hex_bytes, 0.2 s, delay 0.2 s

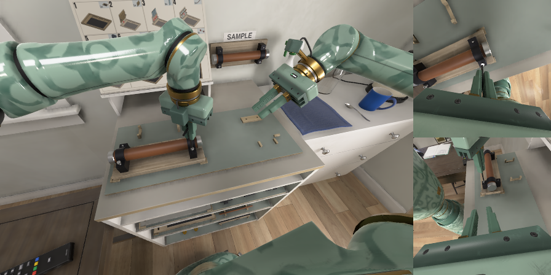R 147 261 321, -71 66 -24, -33 -1 95, 20. L -46 305 274, -1 100 1, 93 1 -38, 4. Base. Head -20 49. Camera 444, 0 76 65, 100 0 0

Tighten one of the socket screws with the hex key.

800800800800800800D0B7F88067FE8097FC2ABFF8800800800800800
